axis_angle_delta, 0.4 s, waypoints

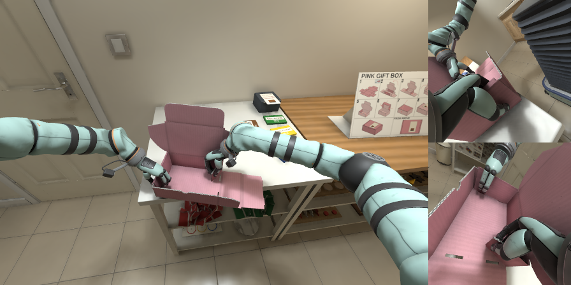R 506 -71 901, -23 2 -97, 63 77 -13, 0, tips 14 34 103, 17 43 102, 2 43 102. L 487 121 893, -8 -4 -100, 24 97 -6, 9, tips 14 -29 103, 17 -50 104, 4 -51 103. Base. Head -8 38. Camera 124 -12 1412, 73 -11 -68, -14 -99 1

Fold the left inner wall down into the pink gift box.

right position: 0.0 0.0 -1.2; rotation: -0.53 0.79 0.31 0.8; thumb: 0.5 3.1 -1.9; index: -0.1 -1.8 -1.0; middle: 0.2 -0.6 -0.3
left position: 0.2 0.0 0.4; rotation: -0.76 0.47 0.45 0.6; gripper: 0.0; thumb: 0.3 -2.7 -1.3; index: 0.0 1.8 -0.8; middle: 0.0 1.0 -0.4
base: 0.0 0.0 0.0
